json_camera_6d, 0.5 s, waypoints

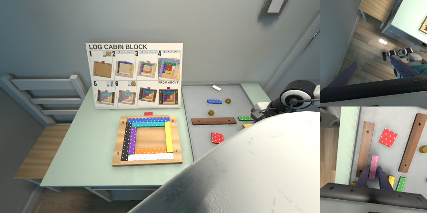R 356 141 551, 0 67 75, -9 -74 66, 31. L -439 257 62, 0 67 74, 82 -42 38, 128. Base. Head -34 48. Camera 525, 0 -67 -74
{"right": {"position": [0.356, 0.141, 0.551], "rotation": [-0.996, 0.063, -0.058, -0.086, -0.743, 0.664], "gripper": 0.031}, "left": {"position": [-0.439, 0.257, 0.062], "rotation": [-0.566, -0.613, 0.551, 0.824, -0.421, 0.379], "gripper": 0.128}, "base": [0.000, 0.000, 0.000], "head": [-0.600, 0.837]}

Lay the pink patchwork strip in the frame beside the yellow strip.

{"right": {"position": [0.356, 0.132, 0.542], "rotation": [-0.996, 0.067, -0.061, -0.090, -0.743, 0.664], "gripper": 0.000}, "left": {"position": [-0.439, 0.257, 0.062], "rotation": [-0.566, -0.613, 0.551, 0.824, -0.421, 0.379], "gripper": 0.128}, "base": [0.000, 0.000, 0.000], "head": [-0.598, 0.837]}
